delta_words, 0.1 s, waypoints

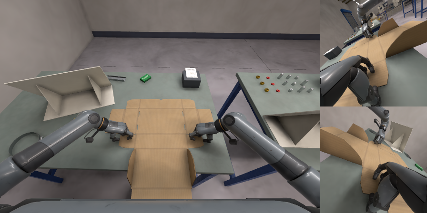R 208 659 285, -11 98 -14, -96 -7 29, 25, tips 16 17 108, 26 72 109, 6 44 75, -13 40 67. L -197 660 291, 11 98 -14, -97 7 -25, 23, tips 17 -19 107, 26 -72 109, 6 -44 75, -13 -40 67. Base. Head 0 52. Camera 660, 0 79 62, 100 0 0

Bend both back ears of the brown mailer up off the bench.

R left 8 down 3 near 2 tipnear 1 cw 1 tipleft 1 close 15t505512498i500500500m500500500r500500500 L right 7 down 3 near 2 cw 1 tipright 1 close 14t504491498i500499500m500500500r500500500 B500500500 E499500
